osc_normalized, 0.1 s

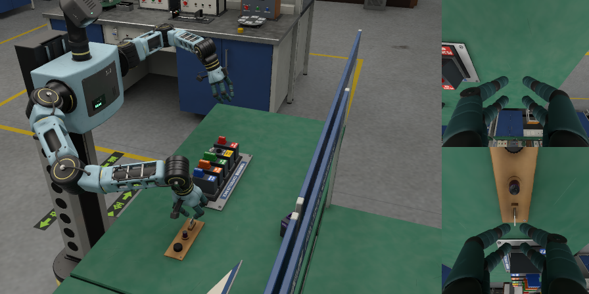R 566 -231 65, 0 38 -92, -100 -1 0, 14, tips 18 -15 131, 19 15 131, -19 15 131, -19 -15 131. L 454 361 162, 41 2 -91, -5 100 0, 21, tips 19 19 131, 19 -19 131, -19 -19 131, -19 19 131. Base. Camera 1017 -1133 939, -31 78 -54, 93 36 -1

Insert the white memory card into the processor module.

[0.001, 0.001, -0.023, 0.000, 0.000, 0.000, 0.75, 0.000, 0.000, 0.000, 0.000, 0.000, 0.000, 0.000, 0.000, 0.000, 0.000, 0.000, 0.000, 0.000, 0.000, 0.000, 0.000, 0.000, 0.000, 0.62, 0.000, 0.000, 0.000, 0.000, 0.000, 0.000, 0.000, 0.000, 0.000, 0.000, 0.000, 0.000, 0.000, 0.000, 0.000]
